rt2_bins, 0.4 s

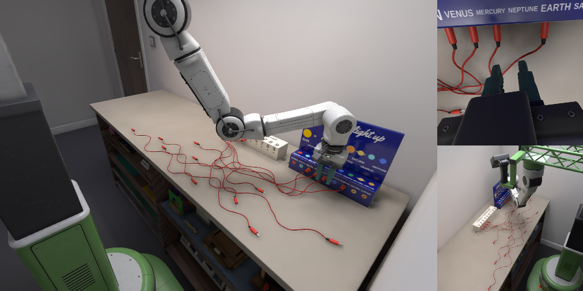R 672 -390 80, 7 0 -100, 13 -99 0, 25. Base. Camera -31 -629 576, 57 66 -50, 76 -65 0

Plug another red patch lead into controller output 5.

0 113 201 128 128 130 172 187 128 128 128
